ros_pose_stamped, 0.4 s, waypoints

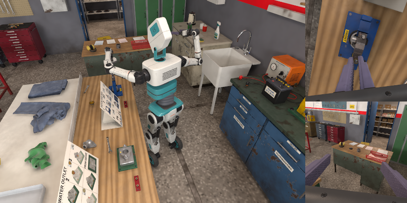R 390 -495 564, 98 8 -19, 7 -100 -6, 128. L 601 236 221, 0 -1 -100, 2 100 -1, 12. Base. Camera -1095 954 1235, 63 -46 -62, -61 -79 -2
right_pose: {position: {x: 0.3898, y: -0.4951, z: 0.5635}, orientation: {x: -0.771, y: -0.008, z: -0.635, w: 0.048}}
right_gripper: {position: 0.1280}
left_pose: {position: {x: 0.6011, y: 0.2363, z: 0.2208}, orientation: {x: 0.011, y: 1.000, z: -0.003, w: 0.002}}
left_gripper: {position: 0.0118}
base: {forward: 0.0000, left: 0.0000, turn_left: 0.000}

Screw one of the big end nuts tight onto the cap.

right_pose: {position: {x: 0.3907, y: -0.4956, z: 0.5630}, orientation: {x: -0.771, y: -0.008, z: -0.635, w: 0.048}}
left_pose: {position: {x: 0.6011, y: 0.2363, z: 0.2208}, orientation: {x: 0.100, y: 0.995, z: -0.001, w: 0.001}}
left_gripper: {position: 0.0268}
base: {forward: -0.0002, left: -0.0001, turn_left: 0.000}
